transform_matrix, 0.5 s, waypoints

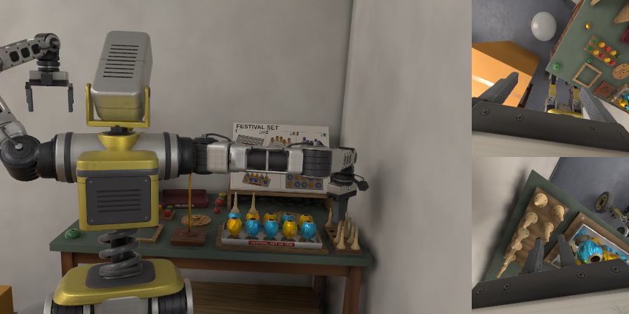R 106 -696 103, 0 1 -100, -47 88 1, 26. L 430 223 423, 0 0 -100, -2 -100 0, 110. Base. Camera -972 -19 547, 94 -27 -20, -27 -96 4
right matrix: -0.884 -0.468 -0.002 0.106 -0.468 0.884 0.006 -0.696 -0.001 0.007 -1.000 0.103; gripper: 0.026
left matrix: 1.000 -0.016 0.001 0.430 -0.016 -1.000 -0.002 0.223 0.001 0.002 -1.000 0.423; gripper: 0.110
base: 0.000 0.000 0.000

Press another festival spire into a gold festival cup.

right matrix: -0.883 -0.469 -0.002 0.109 -0.469 0.883 0.002 -0.702 0.001 0.002 -1.000 0.045; gripper: 0.000
